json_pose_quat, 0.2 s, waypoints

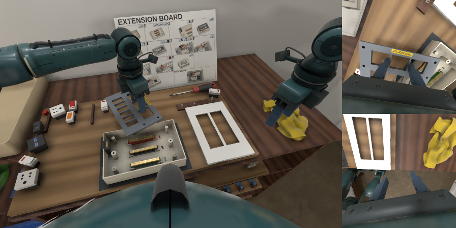R 398 -294 162, 0 -1 -100, 49 -87 1, 60. L 509 110 100, 0 0 -100, -83 -55 0, 51. Base. Head 0 49. Camera 108 0 504, 66 0 -75, 0 -100 0
{"right": {"position": [0.398, -0.294, 0.162], "rotation": [0.003, 0.968, 0.253, -0.001], "gripper": 0.060}, "left": {"position": [0.509, 0.110, 0.100], "rotation": [0.002, 0.881, -0.473, 0.000], "gripper": 0.051}, "base": [0.000, 0.000, 0.000], "head": [-0.004, 0.851]}

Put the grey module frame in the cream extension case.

{"right": {"rotation": [0.003, 0.968, 0.250, -0.008], "gripper": 0.059}, "left": {"position": [0.489, 0.110, 0.100], "rotation": [0.005, 0.811, -0.585, -0.005], "gripper": 0.041}, "head": [-0.005, 0.851]}
